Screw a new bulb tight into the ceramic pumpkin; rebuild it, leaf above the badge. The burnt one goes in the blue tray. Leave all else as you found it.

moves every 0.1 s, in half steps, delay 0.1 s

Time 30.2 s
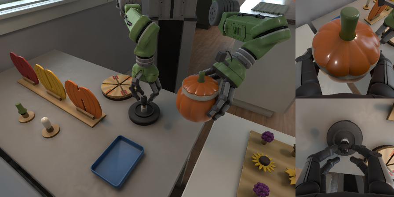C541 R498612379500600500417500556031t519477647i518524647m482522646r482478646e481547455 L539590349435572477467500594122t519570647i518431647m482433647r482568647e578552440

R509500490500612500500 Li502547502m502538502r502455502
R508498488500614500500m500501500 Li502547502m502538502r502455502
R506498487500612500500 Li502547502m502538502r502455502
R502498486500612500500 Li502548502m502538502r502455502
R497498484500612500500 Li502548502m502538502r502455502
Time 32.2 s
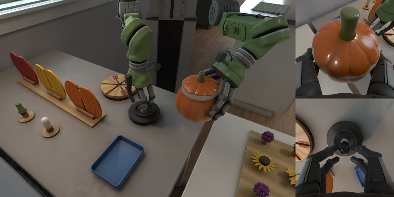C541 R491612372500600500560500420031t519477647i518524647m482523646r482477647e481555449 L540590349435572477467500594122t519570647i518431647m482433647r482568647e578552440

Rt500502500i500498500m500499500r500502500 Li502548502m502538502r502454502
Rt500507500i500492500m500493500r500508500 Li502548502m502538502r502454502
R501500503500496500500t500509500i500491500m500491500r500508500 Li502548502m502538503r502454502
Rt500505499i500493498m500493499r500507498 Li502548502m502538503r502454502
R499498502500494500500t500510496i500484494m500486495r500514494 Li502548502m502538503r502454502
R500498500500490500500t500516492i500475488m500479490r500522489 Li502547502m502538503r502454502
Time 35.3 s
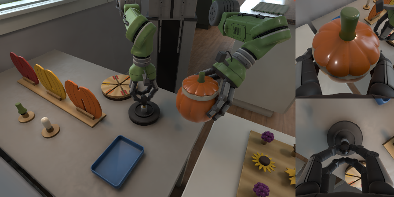C541 R493611379500600500408500462019t519483646i518518647m482506642r482495642e481546455 L539590349435572477467500594122t519570647i518432647m482433647r482568647e578552440

R494498500500460500500 Li502547502m502537503r502453502
Re500480500 Li502547502m502537503r502453502
R499498504498498499500 Li502547502m502537503r502453502
Li502547502m502537503r502453502
R499498504500500500500 Li502547502m502537503r502453502
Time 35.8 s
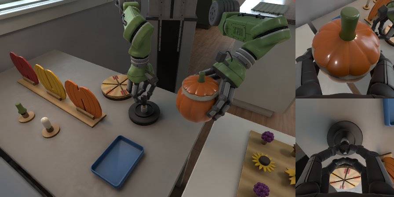C541 R493611379500600500420500440019t519483646i518518647m482506642r482495642e480544455 L540590349435572477467500594122t519570647i518432647m482433647r482568647e578552440

Li502547502m502537503r502453502
Rt499516494i501476490m500488495r500511495 Li502547502m502537503r502453502
R501498504500502500500t500507498i500490497m500495498r500505498 Li502547502m502537503r502453502
R501498504500504500500t500499500i500501500m500501500r500499500 Li502547502m502537503r502453502
R501498504500510500500 Li502547502m502537503r502453502
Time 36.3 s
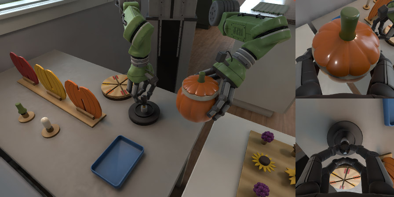C541 R493611379500600500420500440020t519483647i518519647m482507643r482495642e481544455 L540590349435572477467500594122t519570647i518432647m482433647r482568647e578552440

R501498504500518500500t500498500i500501500m500501500r500498500 Li502547502m502537503r502453502
R505498506500534500500t500498500i500501500m500502500r500498500 Li502547502m502537503r502453502
R508498507500554500500t500496499i500504499m500505500r500495500 Li502548502m502537503r502453502
R511498506498580499500t500496499i500505499m500510502r500489502 Li502548502m502537503r502453502
R513500504500600500500t500497500i500503499m500511503r500487503 Li502547502m502537503r502453502
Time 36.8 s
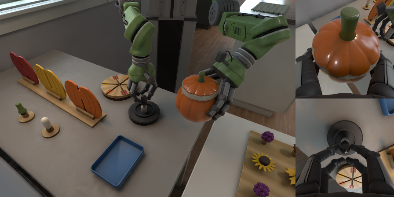C541 R494611380500600500405500470028t519479646i518522647m482511643r482491642e481545456 L539590349435572477467500594122t519570647i518432647m482434647r482568647e578552440

R516498501500610500500i500501500m500510503r500489503 Li502547502m502537503r502453502
R518498497500614500500r500493503 Li502547502m502537503r502453502
R516500495500614500500t499500500i500499500m500504501 Li502548502m502537503r502453502
R513498492500614500500r500498501 Li502548502m502537503r502453502
R509498490500614500500 Li502548502m502537503r502453502
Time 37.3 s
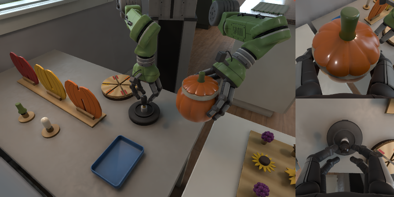C541 R498611379500600500425500566032t519476646i518524646m482522646r482477647e481548454 L539590349435572477467500594122t519570647i518432647m482434647r482568647e578552440

R508498488500614500500 Li502547502m502537503r502453502
R505500485500616500500 Li502547502m502537503r502453502
R501498484500616500500 Li502548502m502537503r502453502
R497498484500614500500 Li502548502m502537503r502453502
R493498487500614500500 Li502548502m502537503r502453502
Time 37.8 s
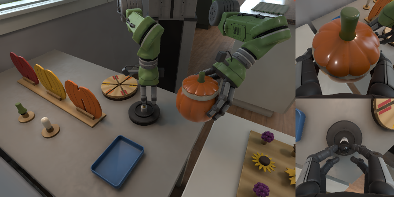C541 R500611374500600500522500598031t518477646i518524646m482523646r482477647e482551449 L540590349435572477467500594122t519570647i518432647m482434647r482568647e578552440

R490500491500614500500 Li502548502m502537503r502453502
R487498489500614500500 Li502548502m502537503r502453502
R485498493500614500500 Li502548502m502537503r502452502
R484498497500614500500 Li502548502m502537503r502452502
R484498499500614500500 Li502548502m502537503r502452502
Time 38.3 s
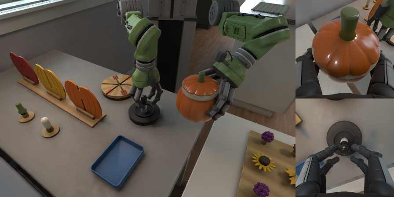C541 R497611371500600500596500529031t518477646i518524646m482523646r482477647e482553447 L540590349435572477467500594122t519570647i518432647m482434647r482568647e578552440

R482500503500614500500 Li502548502m502537502r502452501
R483500507500614500500 Li502548502m502537502r502452501
R484498510500612500500 Li502548502m502537503r502452502
R488498511500594500500 Li502547502m502537503r502452502
R493498510502570501500 Li502547502m502537503r502452502
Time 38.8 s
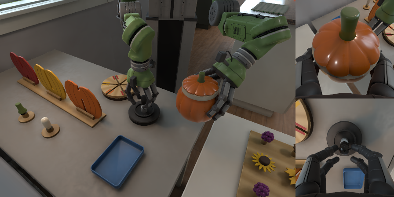C541 R492611372500600500573499432031t518477646i518524646m482523646r482477647e481555449 L540590349435572477467500594122t519570647i518432647m482434647r482568647e578552440

R496498507502540501500 Li502548502m502537502r502452501
Li502548502m502537502r502452501
Li502548502m502537503r502452502
R499500502498500499500 Li502547502m502537503r502452502
Li502548502m502537503r502452502
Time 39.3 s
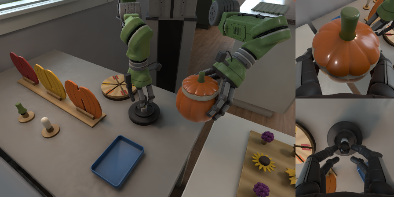C541 R492611373500600500554500416031t518477646i518524646m482523646r482477647e481556449 L540590349435572477467500594122t519570647i518432647m482434647r482568647e578552440

Li502548502m502537502r502452501
Rt500501500i500499500m500499500r500502500 Li502548502m502537502r502452501
R499498502500498500500t500507500i500493500m500494500r500507500 Li502548502m502537503r502452502
R499498502500496500500t500511500i500489500m500489500r500511500 Li502547502m502537503r502452502
R501498503500496500500t500501500i500498500m500498500r500503499 Li502548502m503537503r502452502
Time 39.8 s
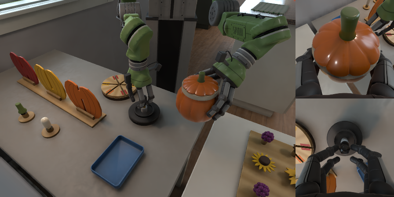C541 R491611373500600500555500417022t518482647i518519647m482518646r482482647e481556449 L539590349435572477467500594122t519570647i518432647m482434647r482568647e578552440

R501498503500496500500t500505498i500491497m500492497r500509497 Li502548501m503537502r502452501
R502500501500490500500t500512494i500481492m500484493r500516492 Li502548501m503537502r502452501
R502498501500484500500t500517492i500475488m500478489r500522489 Li503548502m503537502r502452501
R503498499500466500500m500484492 Li503547502m503537502r503452501
R506498495500446500500t500518493i500475489m500486494r500514494 Li503547502m503537503r503452502
